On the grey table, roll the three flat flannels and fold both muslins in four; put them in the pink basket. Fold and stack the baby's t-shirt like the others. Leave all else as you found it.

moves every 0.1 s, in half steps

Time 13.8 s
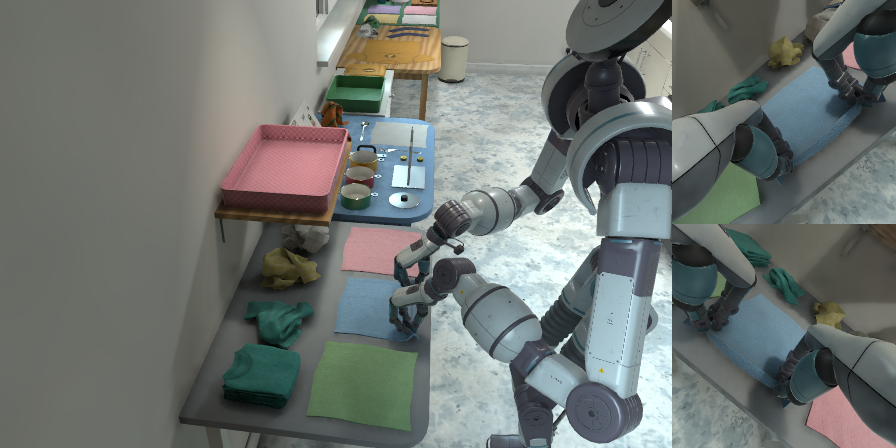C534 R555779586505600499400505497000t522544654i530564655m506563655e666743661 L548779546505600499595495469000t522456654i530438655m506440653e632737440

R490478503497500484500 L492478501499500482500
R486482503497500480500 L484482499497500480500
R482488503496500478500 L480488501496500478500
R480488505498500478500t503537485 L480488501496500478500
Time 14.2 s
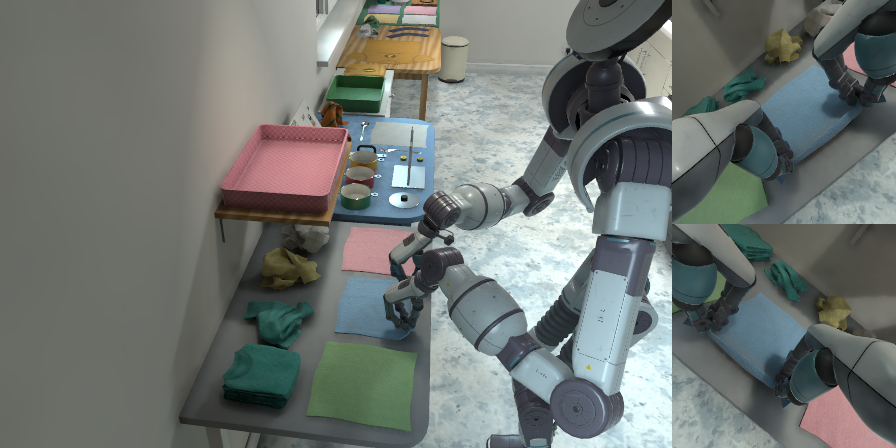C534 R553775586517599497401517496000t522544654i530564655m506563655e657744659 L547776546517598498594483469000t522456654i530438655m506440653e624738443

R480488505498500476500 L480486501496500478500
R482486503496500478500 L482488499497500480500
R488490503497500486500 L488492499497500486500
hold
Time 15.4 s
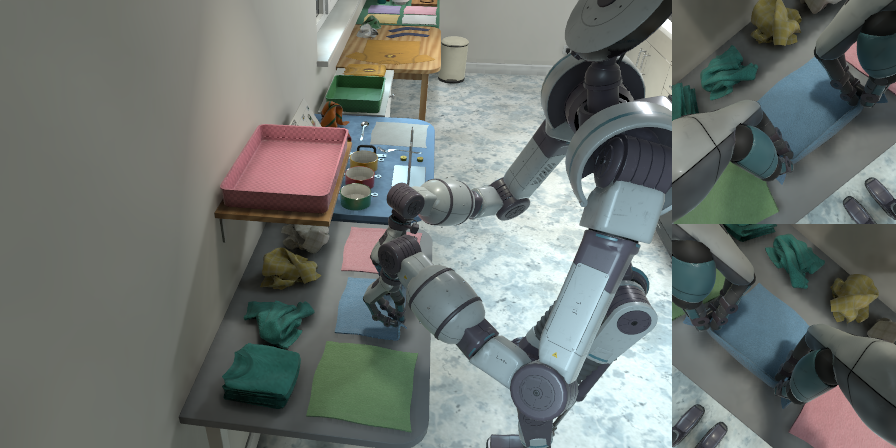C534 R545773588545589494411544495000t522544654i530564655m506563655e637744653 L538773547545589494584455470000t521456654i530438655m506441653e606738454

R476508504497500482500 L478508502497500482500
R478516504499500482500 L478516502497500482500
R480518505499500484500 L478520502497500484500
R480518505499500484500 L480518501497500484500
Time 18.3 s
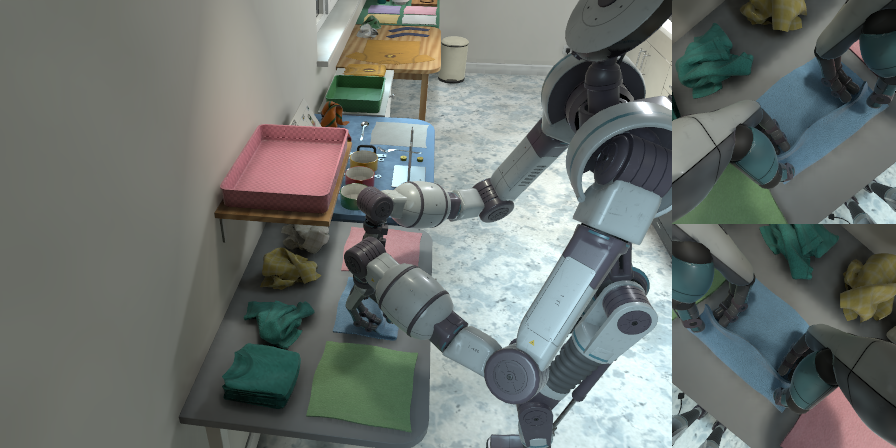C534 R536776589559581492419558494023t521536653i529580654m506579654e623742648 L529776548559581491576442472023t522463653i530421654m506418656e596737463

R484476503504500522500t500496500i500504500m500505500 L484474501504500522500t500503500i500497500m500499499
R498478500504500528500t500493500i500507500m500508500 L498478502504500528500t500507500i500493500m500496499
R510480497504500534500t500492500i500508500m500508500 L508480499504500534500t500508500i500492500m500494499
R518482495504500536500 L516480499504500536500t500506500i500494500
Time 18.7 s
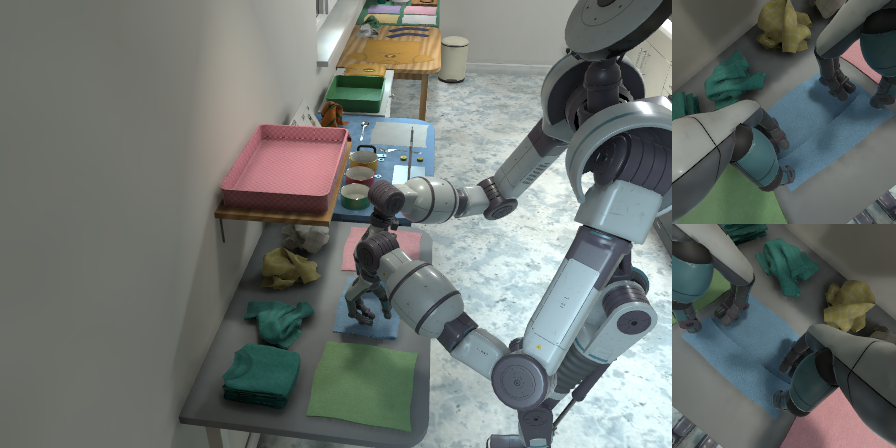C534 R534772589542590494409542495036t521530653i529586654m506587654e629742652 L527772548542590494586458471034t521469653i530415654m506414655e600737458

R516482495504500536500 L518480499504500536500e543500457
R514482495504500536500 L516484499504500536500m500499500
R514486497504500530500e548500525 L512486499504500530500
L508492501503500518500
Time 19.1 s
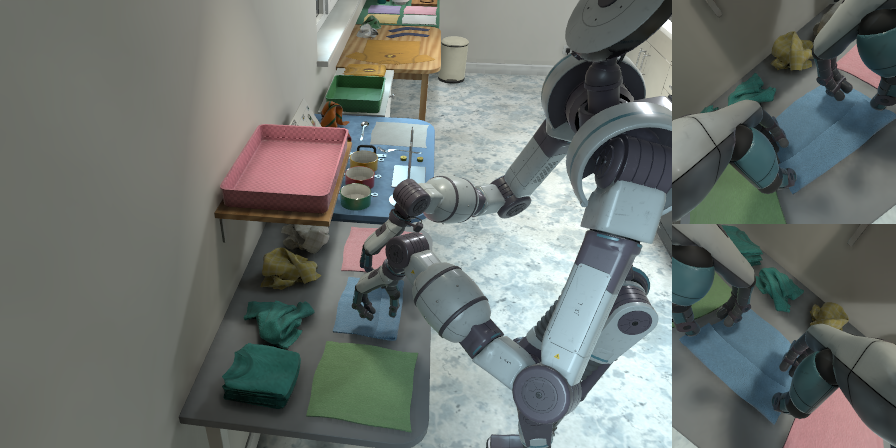C534 R536768588519598497402519497040t521528653i529589654m506588654e640743657 L530768548519598497593481470040t521472653i530412654m506412655e609737450

R502498500500498506500
hold
R498502500500500500500
hold
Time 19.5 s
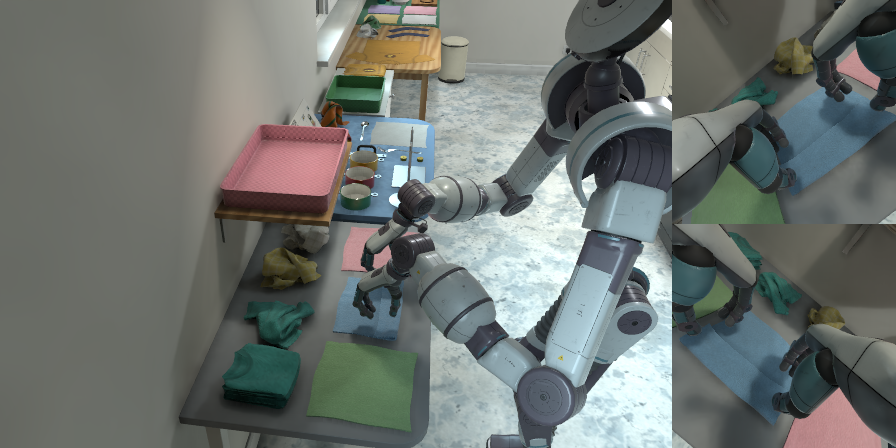C534 R536768589517599498401517496040t521528653i529589654m506588654e641743658 L530768548517599497594483470040t521472653i530412654m506412655e610737450

R502502500
R514514497501500508500 L516514499501500508500
R530530494503500516500 L532530500501500516500
R543542491504500522500 L548544501504500522500
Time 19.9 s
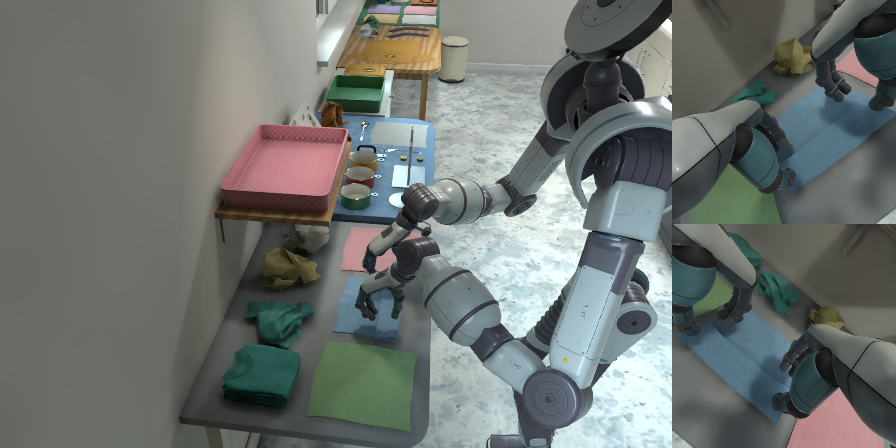C534 R538771588512599498401512496040t521528653i529589654m506588654e646743658 L532771548512599498594488469040t521472653i530412654m506412655e615738448

R545540491504500526500 L550540503504500526500
R534536492503500518500 L538534501503502518500
R518526495 L520526501
R504520500500500502500 L502520498500500502500
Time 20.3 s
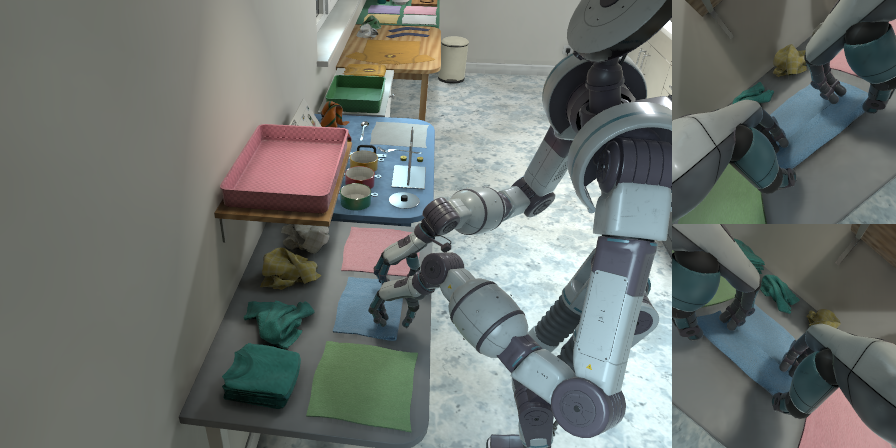C534 R545777586500600500400500497041t521527653i529589654m506588654e659744659 L539777549500600500595500469040t521472653i530412654m506412655e627739444

R502522500 L502522500
R510514499 L510514499
R518504499 L518504497
R522500498 L520500497
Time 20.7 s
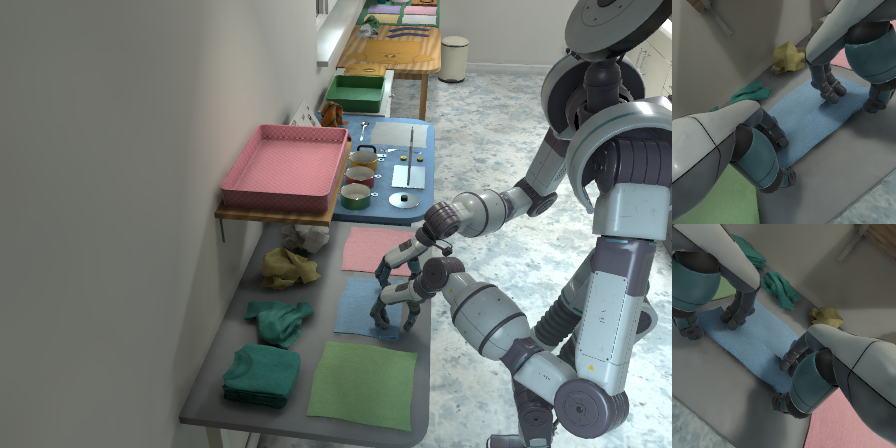C534 R546780586500600500400500497041t521527653i529589654m506588654e661744659 L541780549500600500595500469040t521472653i530412654m506412655e629739443

R520500497 L520500497
R520502497 L520502497
R518500497 L520502497
R520500497 L520500499
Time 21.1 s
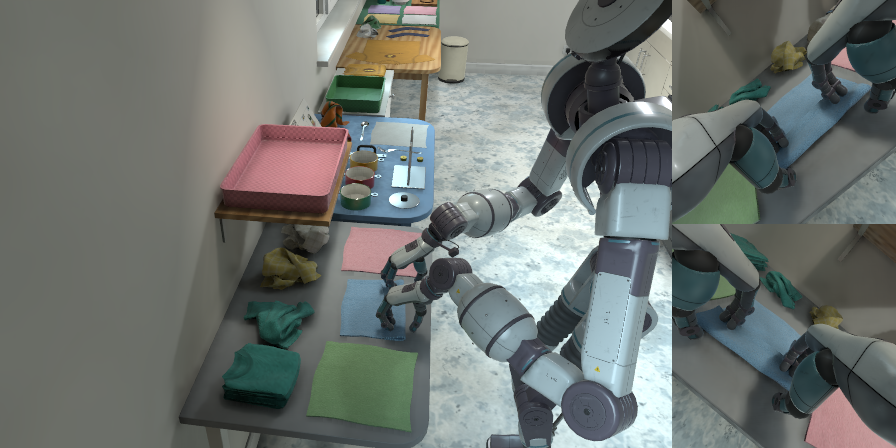C534 R550780586500600500400500497041t521527653i529589654m506588654e665744660 L545780548500600500595500469040t521472653i530412654m506412655e632738442

R520500497 L520500499
R522502496 L522500496e509494489
R520500497 L520500497
R512498499 L514500499
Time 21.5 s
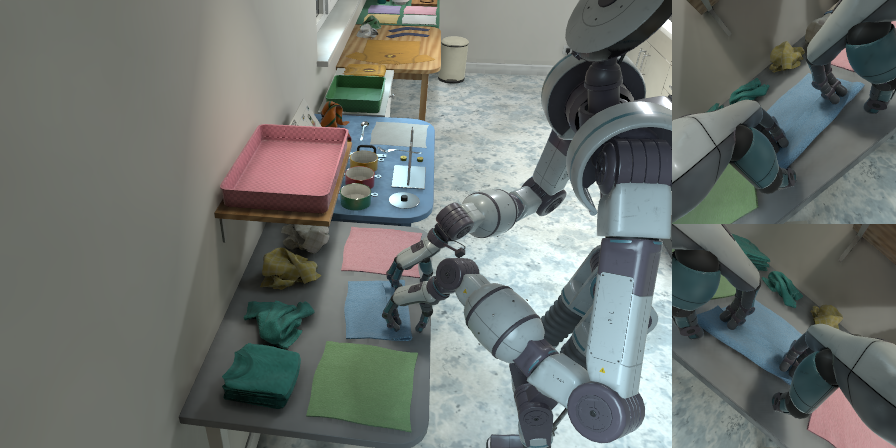C534 R554780585500600500400500497041t521527653i529589654m506588654e668744660 L549780547499600500595500469040t521472653i530412654m506412655e634738440

R506500500 L506502500
hold
hold
hold
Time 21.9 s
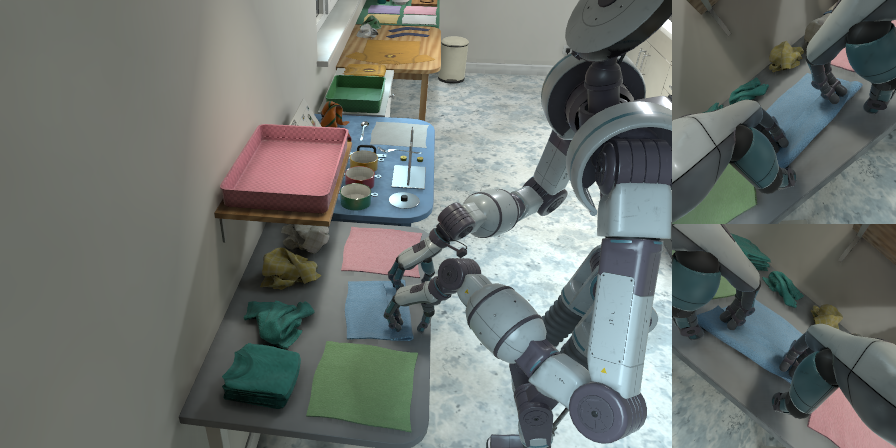C534 R555780585500600500400500497041t521527653i529589654m506588654e669743660 L550780547500600500595500469040t521472653i530412654m506412655e635738440

hold
R498490500t500496500i500503500m500504500e490498507 L498490500t500503500i500498500m500497500
R496480500t500493500i500507500m500507500 L498482500t500506500i500494500m500494500
R494474502t500490500i500510500m500510500 L496476500t500509500i500491500m500491500
R494476500t500489500i500510500m500510500 L494476502t500511500i500490500m500490500
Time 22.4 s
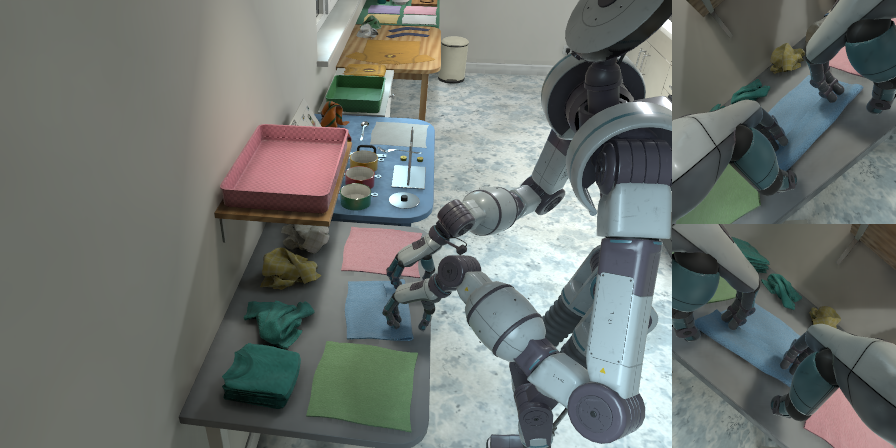C534 R555777585500600500400500497054t521521653i530596654m506596654e667743661 L549777547500600500595500469052t521478653i530406655m506406655e634738440

R490478501t500490500i500509500m500509500 L490476503t500511500i500490500m500490500
R482482501 L482482501i500493500m500493500
R464488502500498500500 L468488502500498500500
R448494504500494500500 L456494503500496500500
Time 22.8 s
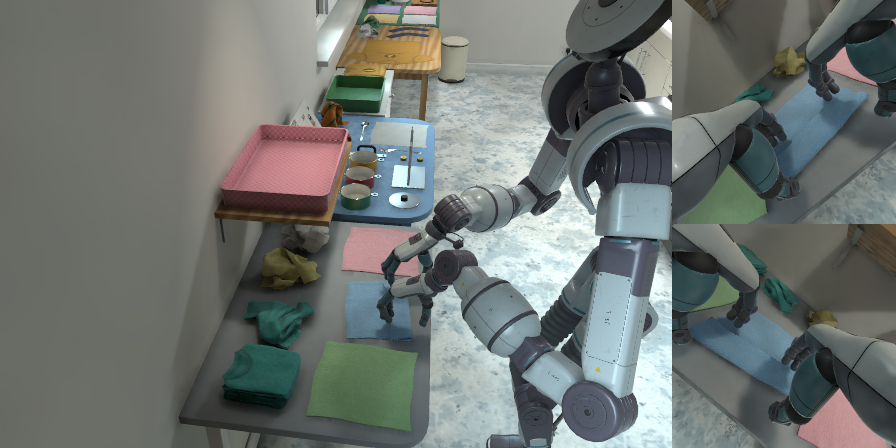C534 R551773586500600500400500496072t521511653i530604654m506604654e663744661 L546774548500600500595500469072t521488653i530396655m506396655e630738441

R436498504500494500500 L444498506500494500500
R430502507500494500500 L438502506500494500500
R428502505500494500500 L434502505500494500500e458504525
R428502505500494500500 L436502504500494500500e458502525
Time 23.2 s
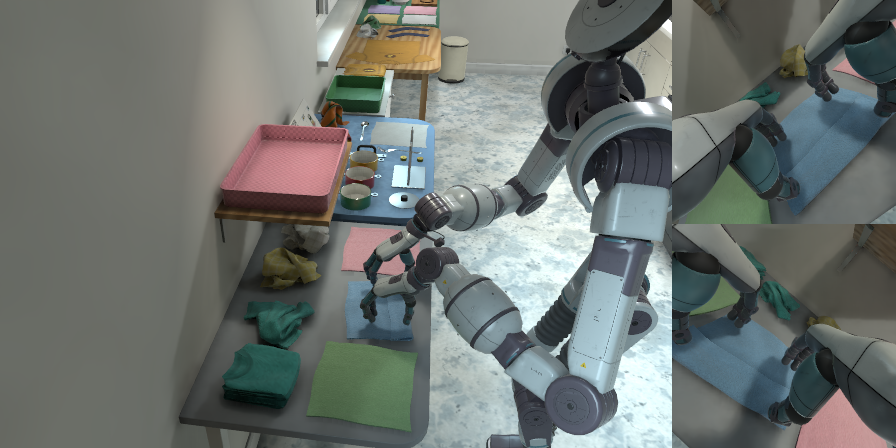C534 R537774587500600501400500492073t521511653i530604654m506604654e651744660 L534774549500600500596500473072t521488653i530396655m506395655e623740447

R428500505498494500500 L436500504500494500500e460502527
R428502505498494500500 L436502506500494500500e464504529
R426502507500494502500 L436502506500494502500e462504529
R432502507500496502500 L440502506500494502500e466502526
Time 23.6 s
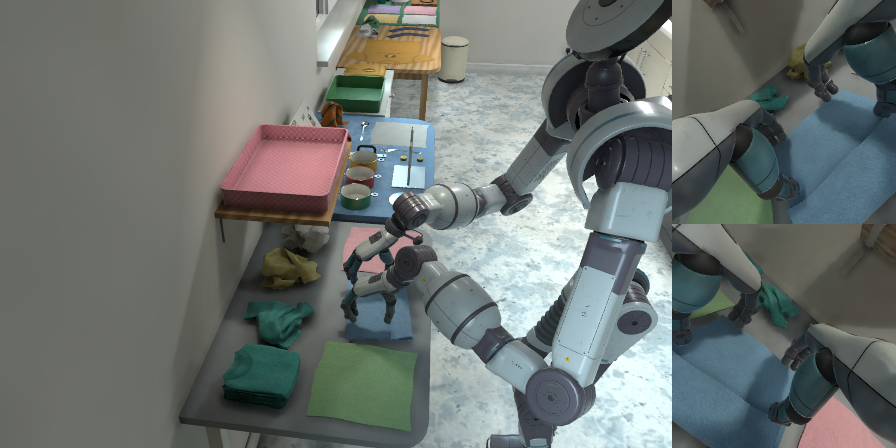C534 R522774588500600500401500487073t521511653i530604654m506604654e639742658 L521774550500600500597500477072t521488653i530396655m506395655e615740453

R456500503 L460502503
hold
hold
R504500500
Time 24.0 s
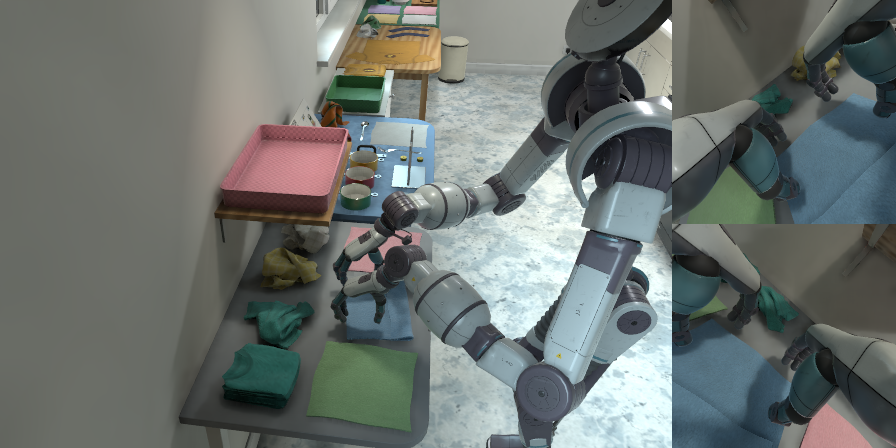C534 R517774588500600500401500486073t521511653i530604654m506604654e635741657 L516774550500600500598500479072t521488653i530396655m506395655e612740455

hold
hold
R498502500 L498502500
R498502500
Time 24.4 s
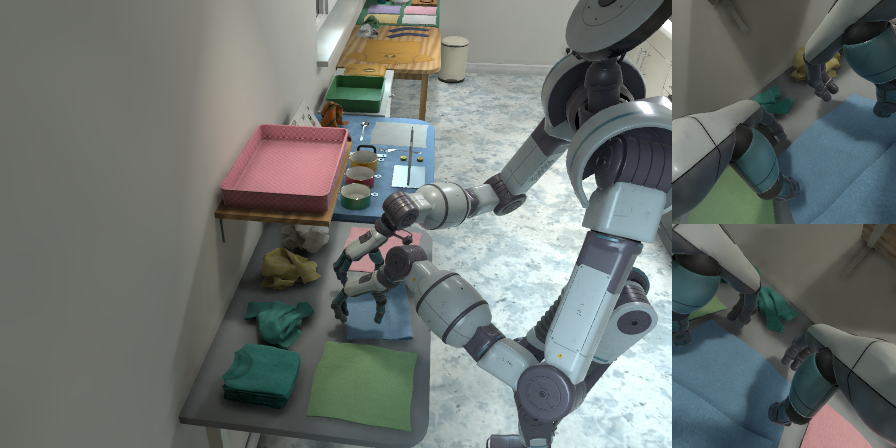C534 R517774588500600500401500487073t521511653i530604654m506604654e635741657 L516774550500600500598500479072t521488653i530396655m506395655e612740455

R498500500500498500500
L500500498
hold
hold
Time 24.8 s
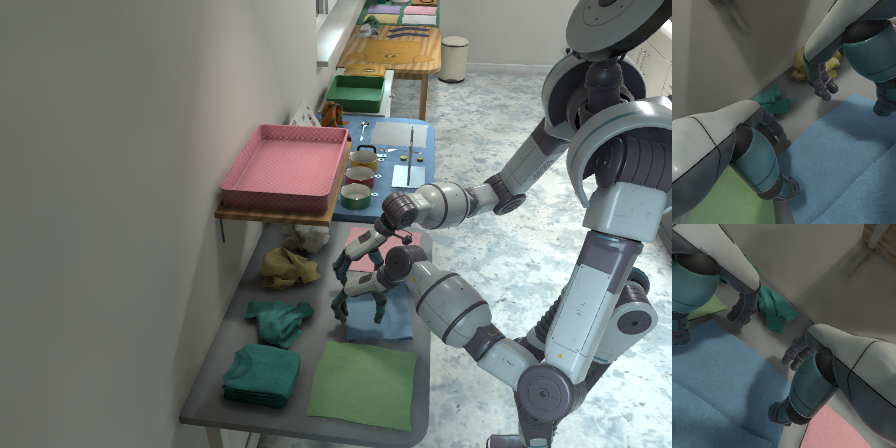C534 R516774588500600500401500486073t521511653i530604654m506604654e635741657 L515774550500600500598500479072t521488653i530396655m506395655e612740455

R500512500 L498510500
R500524498 L496522502
R498530498 L494530502
R496526498 L492528501
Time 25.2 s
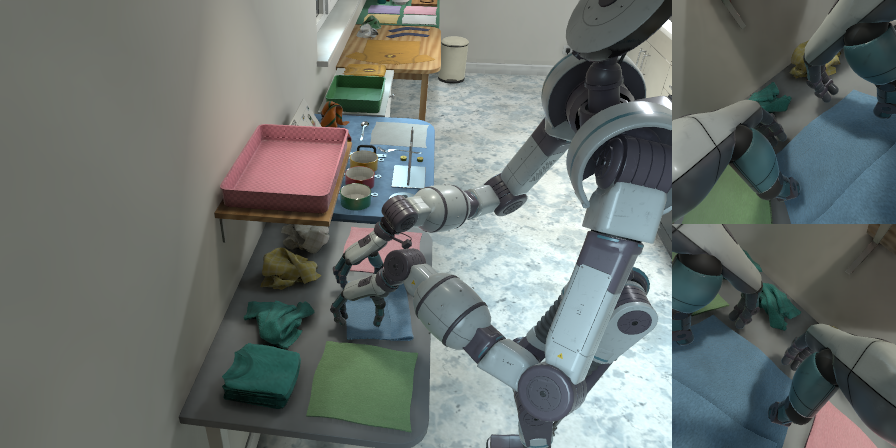C534 R516778588500600500401500486073t521511653i530604654m506604654e636742657 L515778550500600500598500479072t521488653i530396655m506395655e613741455

R498518500 L496518498
R500514500 L500512500
R500508500 L500508500
R500508500 L500508500
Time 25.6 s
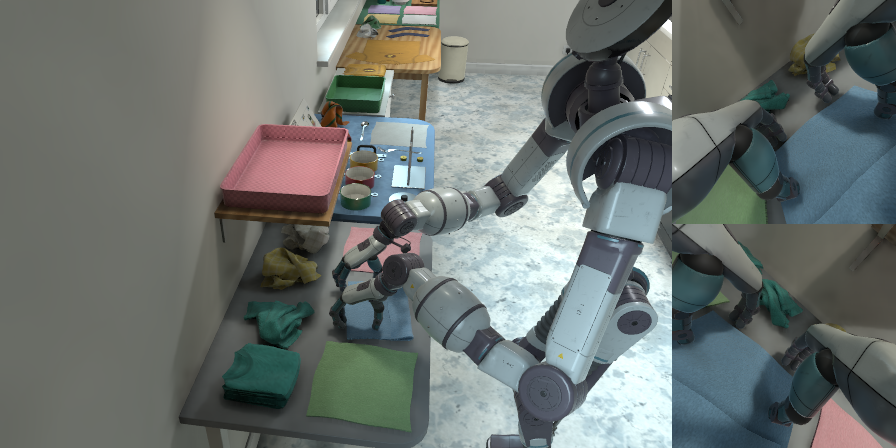C534 R516781588500600500401500486073t521511653i530604654m506604654e636742656 L514781550500600500598500479072t521488653i530396655m506395655e613741456

R500510500 L500508500
R500508500 L500506500
R500506500 L500506500
hold
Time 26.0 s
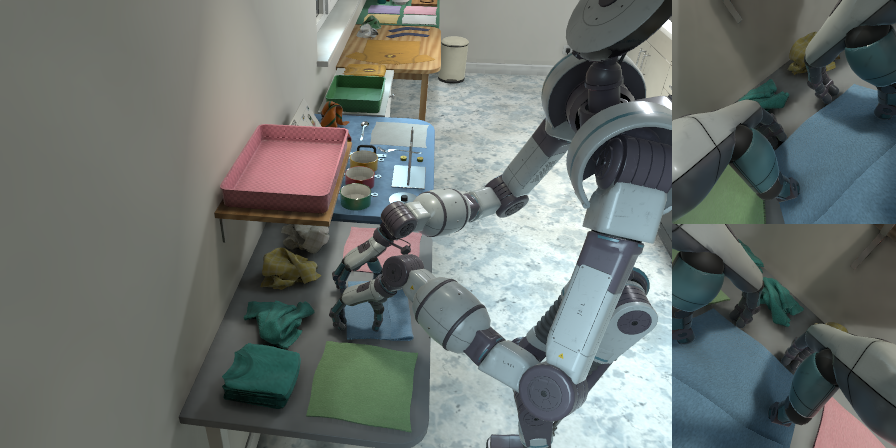C534 R516783588500600500401500486073t521511653i530604654m506604654e636742656 L514782550500600500598500479073t521489653i530396655m506395655e613741456

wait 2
Rt501504500i500498500m500498500 Lt501496500i500502500m500502500
Rt501507500i500494500m500495500 Lt501493500i500505500m500505500
Li500505500m500505500
Ri500495500m500495500 Li500505500m500505500
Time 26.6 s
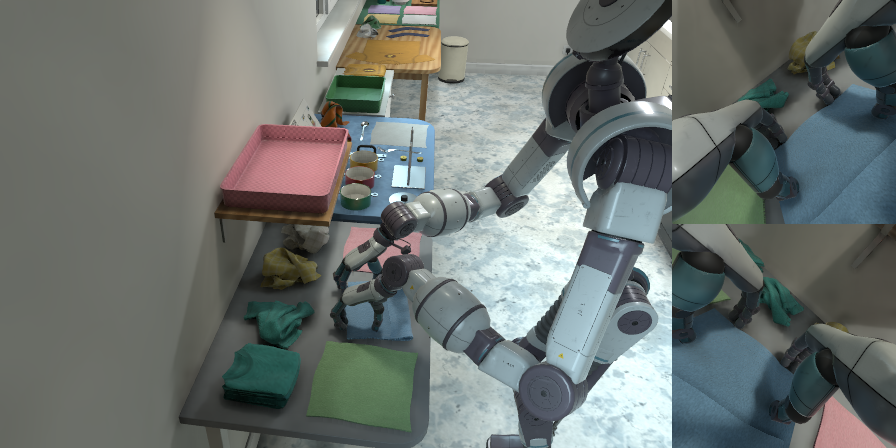C534 R516783588500600500401500486064t521515653i530600654m506600654e636742656 L514782550500600500598500479066t521486653i530400655m506399655e613741456

Rt500505500i500495500m500495500 Li500505500m500505500
Ri500495500m500495500 Lt500495500i500505500m500505500
Ri500496500m500495500 Li500505500m500505500
Rt500504500i500496500m500495500 Lt500495500i500505500m500505500
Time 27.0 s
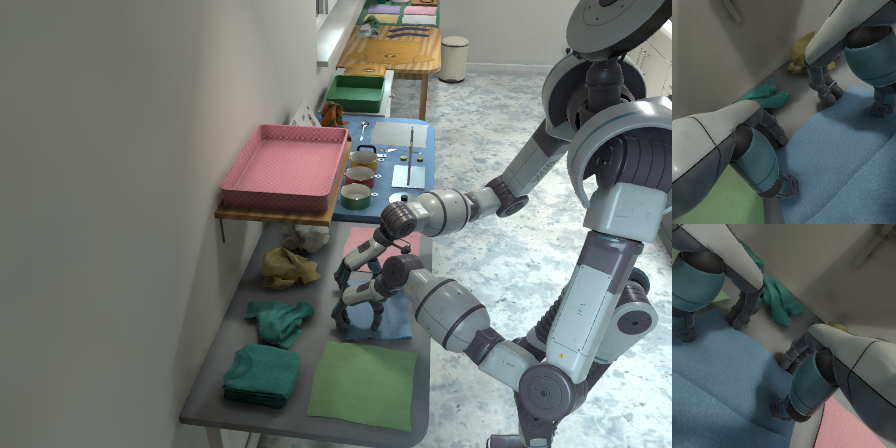C534 R516782588500600500401500486055t521519653i529594654m506594654e636742656 L514782550500600500598500479058t521484653i530406655m506406655e613741456

Rt500504500i500496500m500495500 Lt500495500i500505500m500505500
Rt500504500i500496500m500495500 Lt501495500i500505500m500505500
Rt500505500i500496500m500495500 Lt501495500i500505500m500505500
Ri500496500m500495500 Lt501494500i500505500m500505500
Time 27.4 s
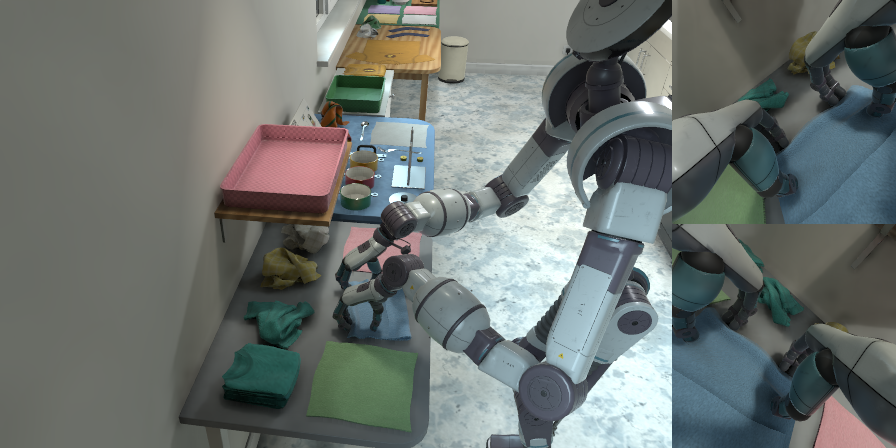C534 R516782588500600500401500486046t521522653i529589654m506588654e636742656 L514782550500600500598500479049t521481653i530412655m506412655e613741456

Rt500505500i500496500m500495500 Li500505500m500505500
Rt500505500i500496500m500495500 Lt500494500i500505500m500505500
Rt500505500i500496500m500495500 Lt500494500i500505500m500505500
Rt500505500i500496500m500495500 Lt500494500i500505500m500505500
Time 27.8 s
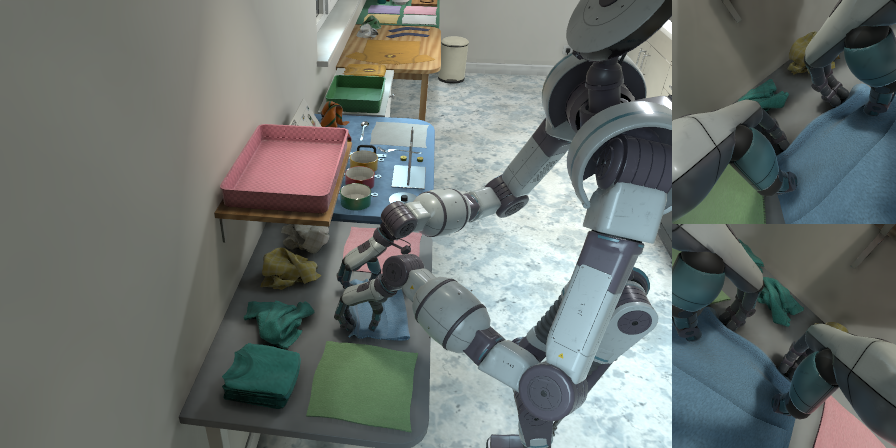C534 R516782588500600500401500486036t521526653i529584654m506581654e636742656 L514782550500600500598500479039t521478653i530418655m506419655e613741456

Rt500505500i500496500m500495500 Lt501493500i500505500m500505500
Rt500505500i500496500m500495500 Lt501493500i500505500m500505500
Rt500506500i500496500m500495500 Lt501492500i500505500m500506500
Rt500506500i500496500m500495500 Lt501492500i500506500m500506500
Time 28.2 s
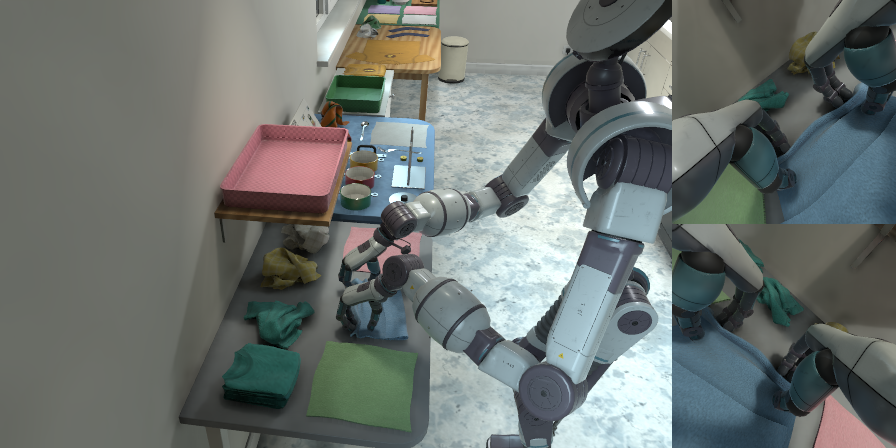C534 R516782588500600500401500486026t521531653i529579654m506575654e636742656 L514782550500600500598500479028t521473654i530425655m506425655e613741456

Rt501506500i500496500m500495500 Lt500492500i500506500m500506500
Rt501506500i500496500m500495500 Lt500491500i500506500m500506500
Rt500506500i500496500m500495500 Lt500491500i500506500m500506500
Rt500506500i500496500m500495500 Lt501491499i500506499m500506499
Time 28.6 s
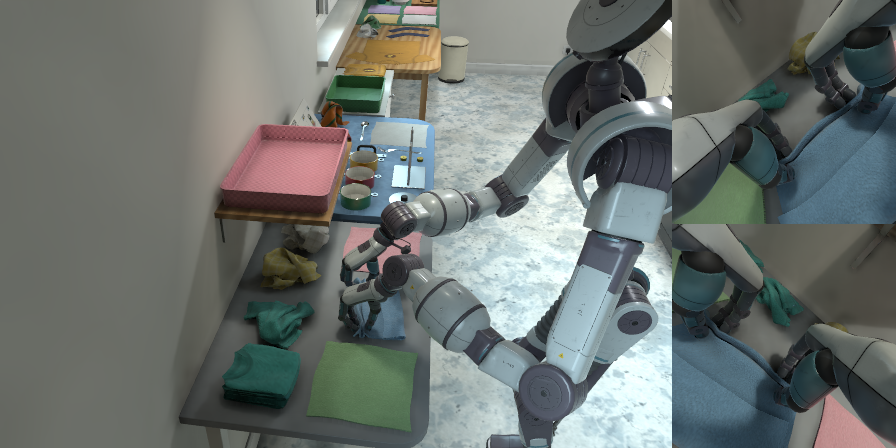C534 R516782588500600500401500486014t521537654i529574654m506569655e636742656 L514782551500600500598500479013t520466654i530432655m506433655e613741456

Rt500507500i500496500m500495500 Lt501496499i500507499m500506499
Rt500507499i500495500m500494499 Lt501495499i500504500m500501500
Rt500508499i500495500m500494499 Lt502484496i500508497m500503498
Rt500503499i500495500 Lt503471491i499515493m501507496
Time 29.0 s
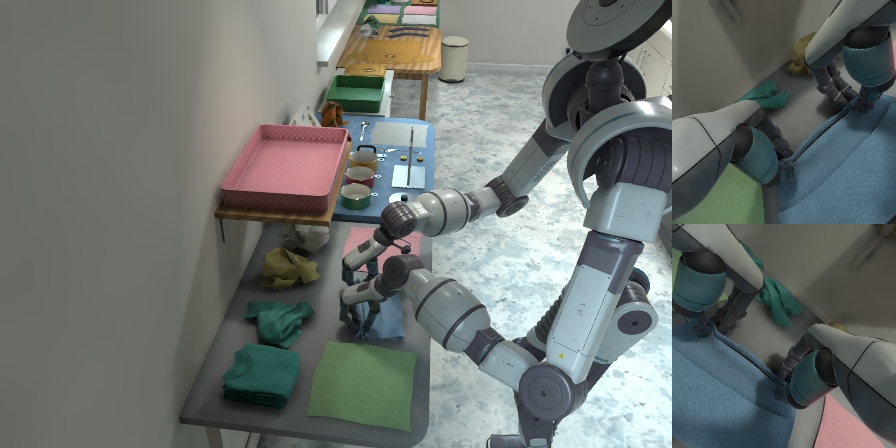C534 R516782588500600500401500486006t521540654i529569655m506564655e636742656 L514782550500600500598500479005t521462654i530437655m506436654e613741456

Ri500494500 Lt504464487i499520490m501511494
Ri500493499m500498499
Rt500505499
Rt502517496i500491496m501494497 Li500522490
Rt503528491i499484493m501490495 Lm501511495
